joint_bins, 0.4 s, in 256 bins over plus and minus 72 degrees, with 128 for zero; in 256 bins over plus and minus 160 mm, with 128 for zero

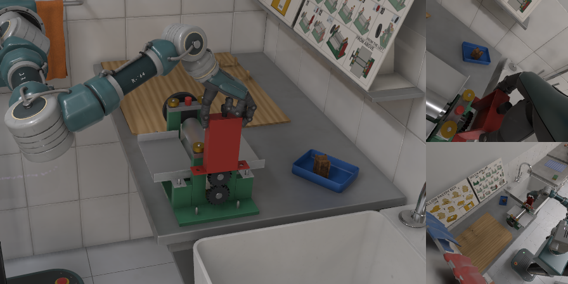R joints 136 96 -118 114 80 -75 22, 454 -418 1108, -1 0 -100, 100 -6 -1, 69, tips 16 3 125, 23 87 126, 6 87 125, -10 43 56, -22 42 51. Torso joints 720. Base. Camera -19 -1477 1739, 33 79 -51, 93 -36 6

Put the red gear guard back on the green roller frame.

118 133 122 131 119 143 130 143 128 128 128 128 128 128 128 128 128 128 128 128 128 128 128 128 128 128 128
